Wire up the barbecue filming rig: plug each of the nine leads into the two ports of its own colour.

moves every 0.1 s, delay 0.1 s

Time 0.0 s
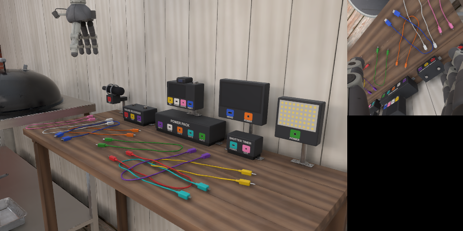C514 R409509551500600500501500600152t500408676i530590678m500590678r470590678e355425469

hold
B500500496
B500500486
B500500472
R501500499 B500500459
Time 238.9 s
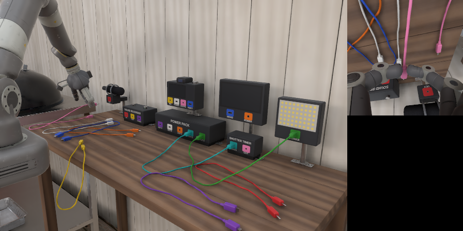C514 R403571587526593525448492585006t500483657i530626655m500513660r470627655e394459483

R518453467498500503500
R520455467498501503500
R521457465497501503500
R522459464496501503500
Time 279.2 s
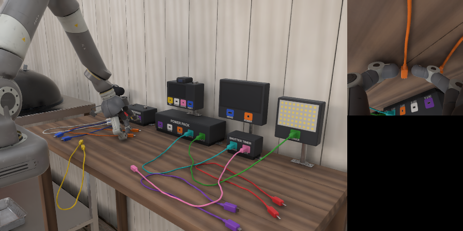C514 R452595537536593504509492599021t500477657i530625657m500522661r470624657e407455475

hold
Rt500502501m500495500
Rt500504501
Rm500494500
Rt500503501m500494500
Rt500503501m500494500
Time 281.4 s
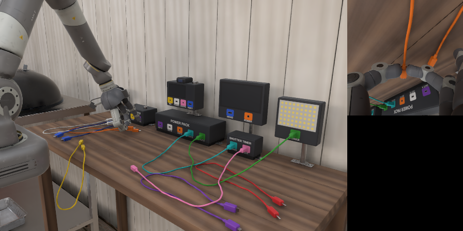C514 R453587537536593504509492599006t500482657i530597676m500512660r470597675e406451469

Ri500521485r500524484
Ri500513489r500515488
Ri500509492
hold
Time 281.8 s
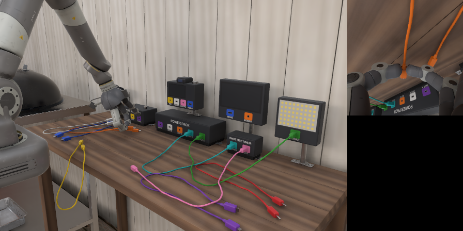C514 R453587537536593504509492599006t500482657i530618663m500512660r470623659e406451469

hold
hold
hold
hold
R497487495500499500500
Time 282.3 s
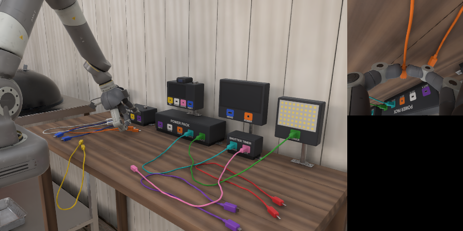C514 R453587537536593504509492599006t500482657i530624658m500512660r470626656e406451469

R494474488500497500500
R489465476500494500500
R486461466499492500500
R486459460499490500500
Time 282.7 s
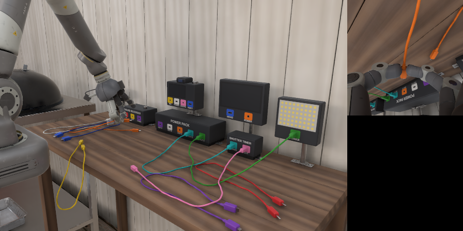C514 R449575530536593507502492600006t500482657i530624658m500512660r470626655e403445459

R491460459499488500500
R509468459498487500500
R528479461498486500500
R542489466499486500500
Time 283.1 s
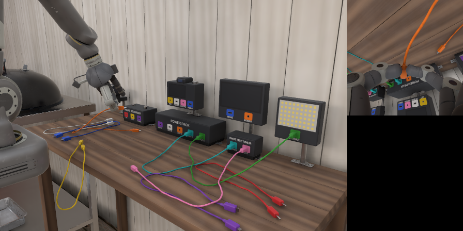C514 R449559512535593513483493598006t500482657i530624658m500512660r470626655e395437432

R549495470499487500500
R550499473498488500500
R549500474498489500500
R546499475499489499500
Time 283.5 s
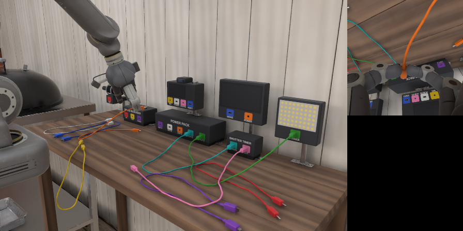C514 R470558498531593518464494593006t500482657i530624658m500512660r470626655e395436425

R544498476499488499500
R543498477499489499500
R543499477500489499500
R544500476500489499500
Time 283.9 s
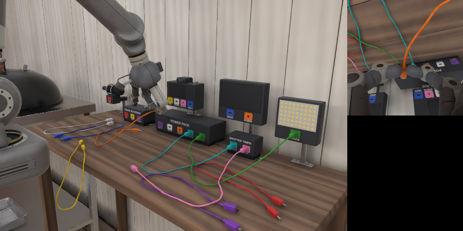C514 R490557488528593522448495585006t500482657i530624658m500512660r470626655e400437428

R547499474499488499500
R550499472499488499500
R552499472500490499500
R552499473500492499500
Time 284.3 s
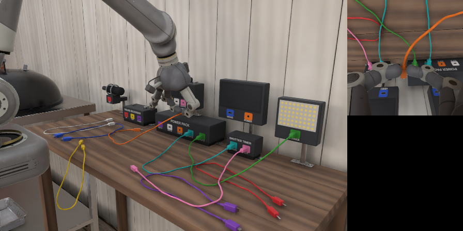C514 R511557476524593527434496575006t500482657i530624658m500512660r470626655e412439433

R552499474500495499500
R553500476500497499500
R554504482
R552507491
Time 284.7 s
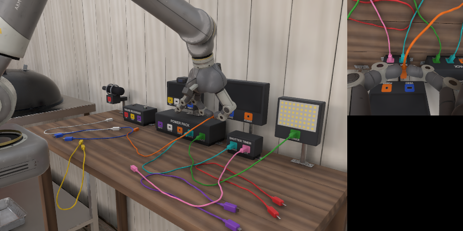C514 R534556464522593528429496570006t500482657i530624658m500512660r470626655e429446435

R539507504e530520511
R523505513
R509502511
R502501504
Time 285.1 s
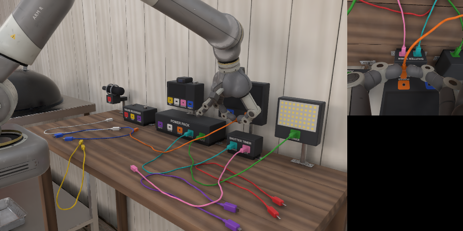C514 R549559466522593528429496570006t500482657i530624658m500512660r470626655e444454439

hold
hold
hold
hold
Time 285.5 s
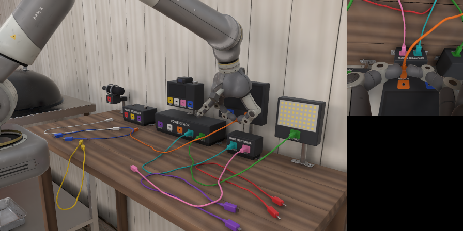C514 R550560467523593528429496570006t500482657i530624658m500512660r470626655e444455440

R500499500
hold
R500499500
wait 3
R505500506500499500500
R510501512
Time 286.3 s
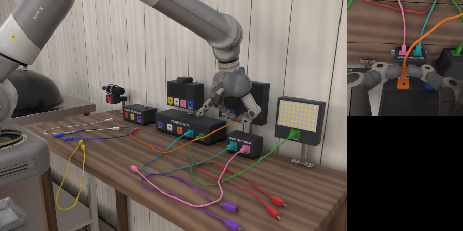C514 R550559467523593528429496570006t500482657i530624658m500512660r470626655e444455440

R510502512
R507501508
R505499506
R504500505
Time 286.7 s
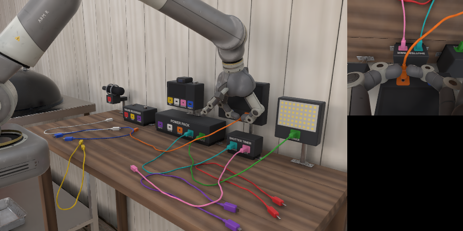C514 R554560471523593528428496570006t500482657i530624658m500512660r470626655e447457442

R505500505
R504500504
R505500505500499499500
R506501507
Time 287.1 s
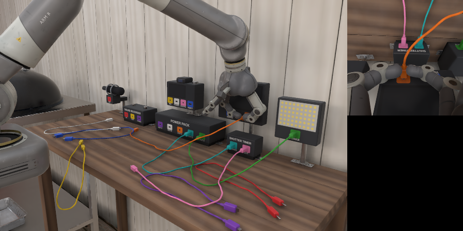C514 R555560472523593528428496570006t500482657i530624658m500512660r470626655e448459442

R506502508500499500500
R507501509
hold
hold
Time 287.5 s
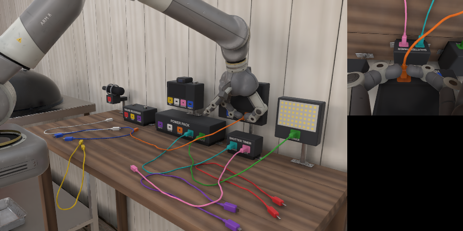C514 R556560473523593529428497569006t500482657i530624658m500512660r470626655e450460443

R502501504r500499501
R500500502r500498502
hold
Rr500498502
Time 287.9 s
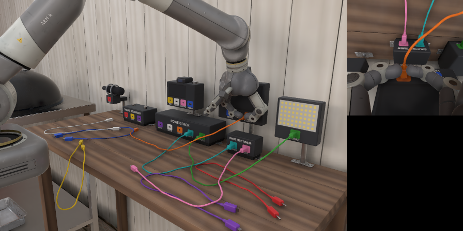C514 R556560474523593529427497568006t500482657i530624658m500512660r470626655e449460443

hold
hold
R500500502t500506497i500501499m500489495
R499500500t500500499i500501500m500499500r500500499
R496498496t500498500m500501500r500500499
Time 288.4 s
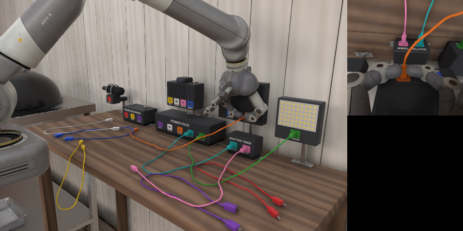C514 R556559474523593529427497568006t500482657i530624658m500512660r470626656e449460443

R490494492t500498500m500502500r500501499
R475486489t500496500m500503499r500501500
R460481491t500492500m500510499r500500501
R450489503t500495501m500509500r500498502
